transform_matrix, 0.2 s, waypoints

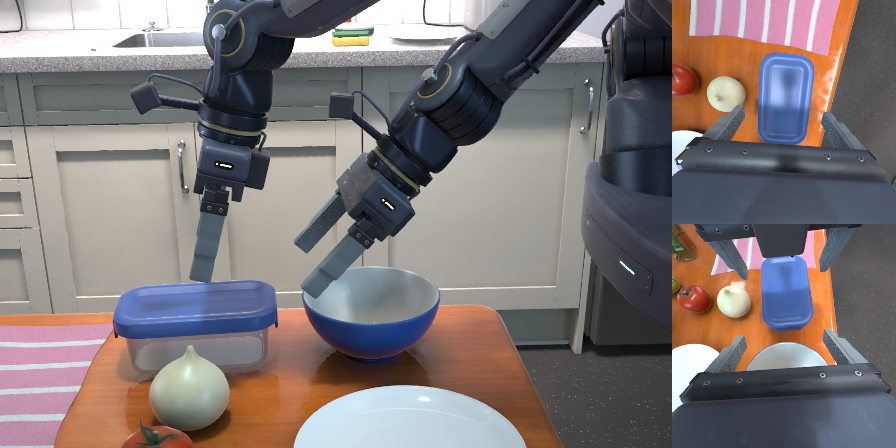R 524 75 110, 68 6 -73, 8 -100 0, 110. L 635 77 129, 26 2 -97, 9 -100 0, 110. Camera 509 849 433, -1 -94 -34, -100 2 -1
right matrix: 0.730 0.083 0.679 0.524 0.062 -0.997 0.055 0.075 0.681 0.002 -0.732 0.110; gripper: 0.110
left matrix: 0.962 0.088 0.258 0.635 0.084 -0.996 0.025 0.077 0.259 -0.002 -0.966 0.129; gripper: 0.110

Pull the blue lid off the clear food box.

right matrix: 0.730 0.092 0.677 0.529 0.069 -0.996 0.061 0.075 0.680 0.003 -0.733 0.073
left matrix: 0.962 0.088 0.258 0.635 0.084 -0.996 0.024 0.078 0.259 -0.002 -0.966 0.129
